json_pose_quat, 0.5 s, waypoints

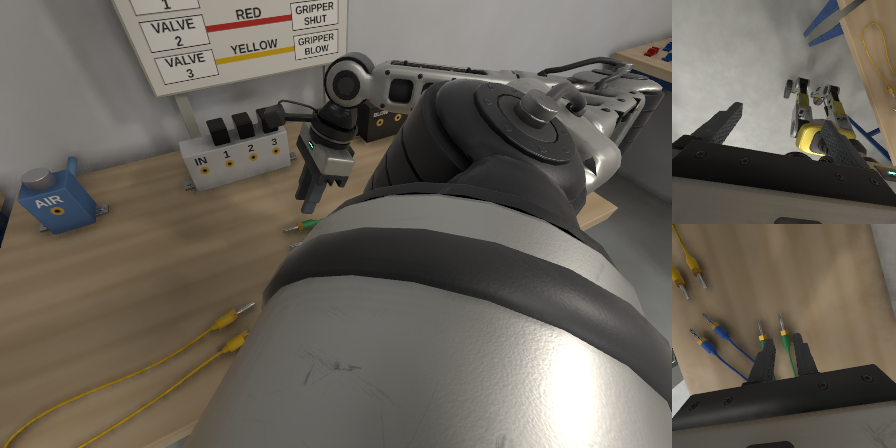R 256 -409 69, 28 25 -93, 67 -74 0, 26. L 199 277 351, 0 0 -100, 0 -100 0, 110. Base. Head -69 49. Camera 68 -73 438, 24 -62 -75, -93 -36 0
{"right": {"position": [0.256, -0.409, 0.069], "rotation": [0.067, -0.916, -0.353, -0.179], "gripper": 0.026}, "left": {"position": [0.199, 0.277, 0.351], "rotation": [0.000, -1.000, 0.000, 0.000], "gripper": 0.110}, "base": [0.000, 0.000, 0.000], "head": [-1.201, 0.848]}

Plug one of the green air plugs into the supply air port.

{"right": {"position": [0.256, -0.408, 0.014], "rotation": [0.069, -0.912, -0.364, -0.178]}, "left": {"position": [0.199, 0.278, 0.351]}}
